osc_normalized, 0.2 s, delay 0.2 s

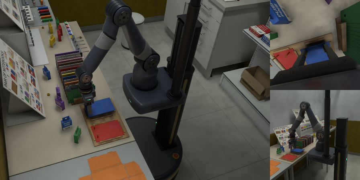R 414 83 47, -4 6 -100, 0 -100 -6, 64. Base. Camera 644 1136 1182, -31 -66 -68, -93 36 7

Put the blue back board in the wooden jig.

[0.009, 0.007, -0.070, -0.003, 0.014, 0.000, -0.06, 0.000, 0.000, 0.000]
